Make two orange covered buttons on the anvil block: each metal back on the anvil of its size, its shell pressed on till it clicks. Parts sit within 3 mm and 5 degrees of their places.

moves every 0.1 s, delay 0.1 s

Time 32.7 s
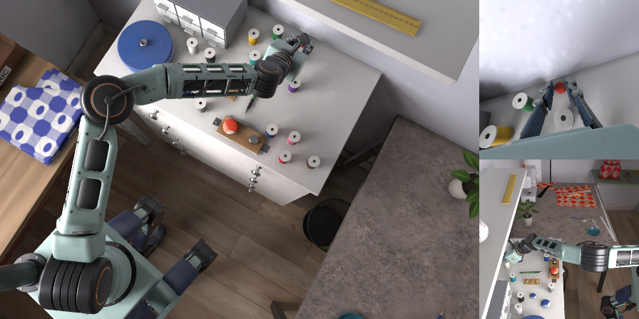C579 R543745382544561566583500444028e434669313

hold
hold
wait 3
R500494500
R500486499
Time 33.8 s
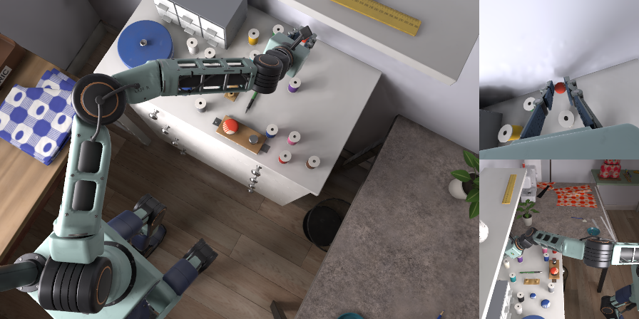C579 R542734381545561565583500444027e432663311

R481485467500511500500
R477492458500516500500
R475497456500518500500
R477499459499518500500
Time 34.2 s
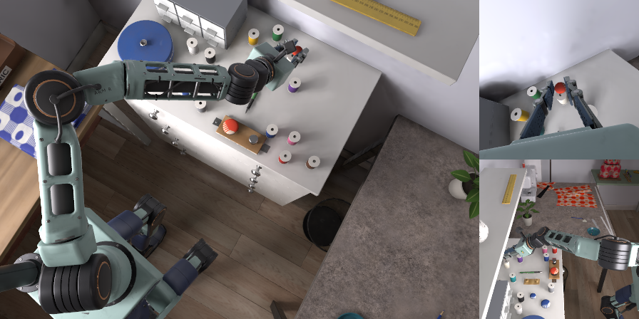C579 R534728366556560557571501429027e418653309

R479501461499519500500
R480501461499520500500
R480501462499519501500
R480501462500519501500
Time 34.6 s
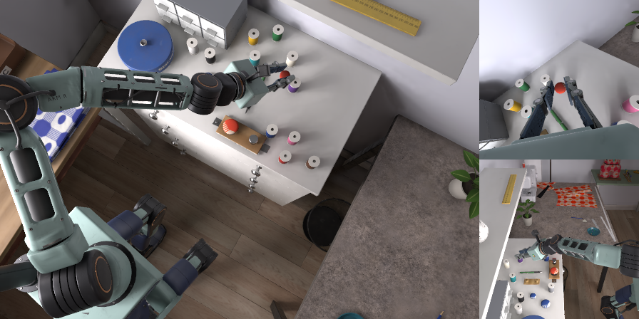C579 R524728349569561539549500413027e401647304

R480501462500519500500
R479500461499519500500
R477500459499519500500
R476501457500519500500
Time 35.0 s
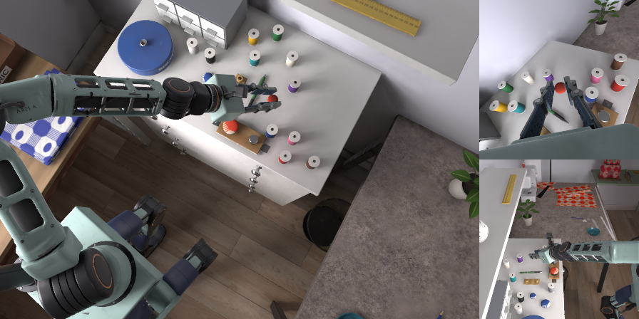C579 R515727332577561519523500403027e394636296

R477503458500517501500
R479505461499514501500
R484510470499510500500
R489515481499506500500
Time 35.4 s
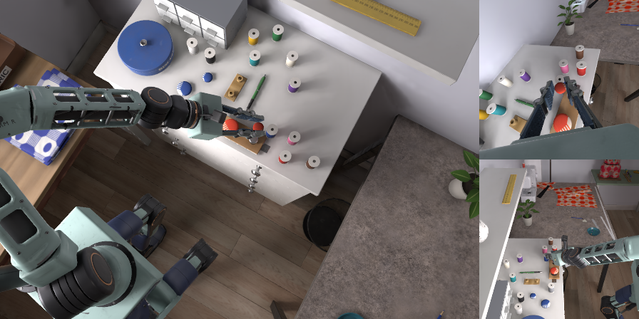C579 R506729315579561501501501400027e390628287

R495515491
R498511497
R499506500
R500502500
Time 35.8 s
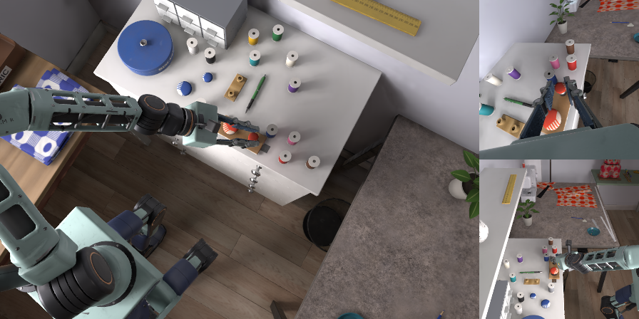C579 R504734311579561498498500400027e387633290

hold
hold
hold
R501501500
R501503501
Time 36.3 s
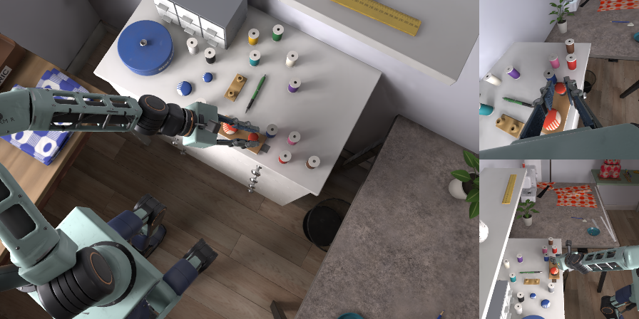C579 R504734311579561498498500400027e387633290

R501504501
R501505500
R501505500
R500506500
